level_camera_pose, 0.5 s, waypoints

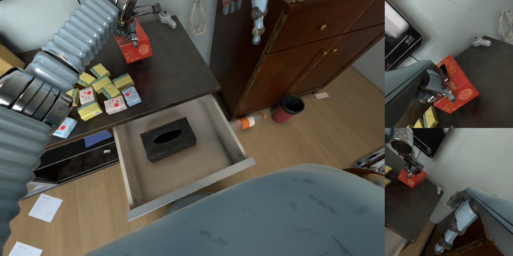R 123 232 400, 0 100 0, -39 0 92, 108, tips 16 23 126, 25 155 127, 7 155 127, -11 156 122, -28 156 103. L -223 388 548, 4 100 -8, 45 -9 -89, 4, tips 17 -69 126, 16 -109 128, 6 -69 78, -9 -63 58, -22 -62 51. Camera 1088, 0 91 43, 100 0 0
R531558350500600500461500592108t500500500i500500500m500500500r500500500l500500500 L444597387504600492545491411004t500500500i500500500m500500500r500500500l500500500

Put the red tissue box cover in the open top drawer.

L446596385504600492542491410000t499493499i501509499m500501497r499498499l501500500
